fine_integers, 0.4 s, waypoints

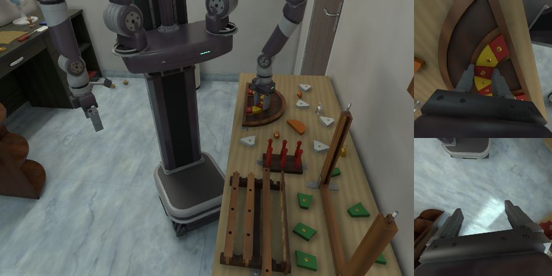R 152 -390 156, 0 0 -100, 98 21 0, 94. L 202 315 36, 0 -1 -100, -96 -29 1, 40. Base. Camera 1078 -322 745, -71 29 -65, 41 91 -4
15181,-39022,15612,19761,24370,35,9400,20232,31505,3604,25173,-18639,50,3972,0,0,0

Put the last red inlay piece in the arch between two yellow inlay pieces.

15160,-39037,15594,19761,24369,27,9400,20071,31419,3466,25174,-18640,50,3476,13,-3,-4
